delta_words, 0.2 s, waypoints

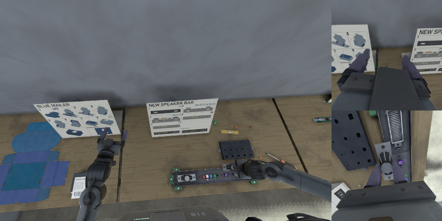R 441 854 -53, 0 100 0, 3 0 -100, 32. L -266 634 135, 0 46 89, 99 14 -8, 94. Base. Head -4 68. Camera 946, 0 93 38, 100 0 0

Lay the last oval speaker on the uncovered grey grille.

R right 80 down 10 near 40 ccw 2 close 5 L right 0 tipnear 1 B499500500
